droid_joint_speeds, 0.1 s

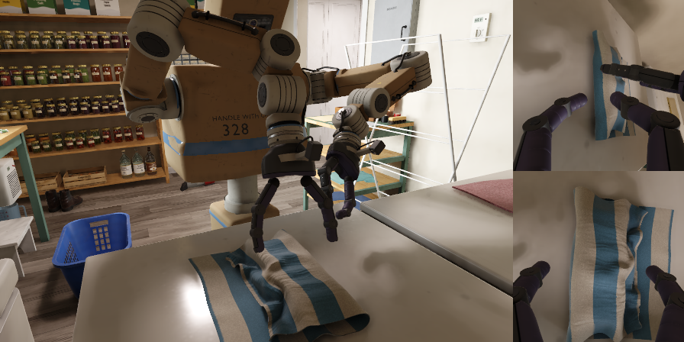R joints 125 5 -121 87 -69 8 -94, 523 -165 76, 41 -15 -90, -13 -99 11, 113, tips 0 -65 146, 0 64 147. L joints 104 20 -110 112 -19 -31 -92, 477 -45 85, 54 -67 -50, -9 -64 77, 26, tips 0 22 146, 0 -21 146. Torso joints 403. Base. Camera 889 -436 332, -83 46 -30, 49 87 -3

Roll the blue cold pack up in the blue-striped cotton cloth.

[-0.09, -0.02, -0.03, -0.01, 0.02, -0.07, 0.06, 0.14, 0.000, 0.045, 0.000, 0.000, -0.047, 0.000, 0.00, 0.00, 0.00, 0.00, 0.00, 0.00, 0.00, 0.79, 0.000, 0.000, 0.000, 0.000, 0.000, 0.000, 0.000, 0.000, 0.000, 0.00]
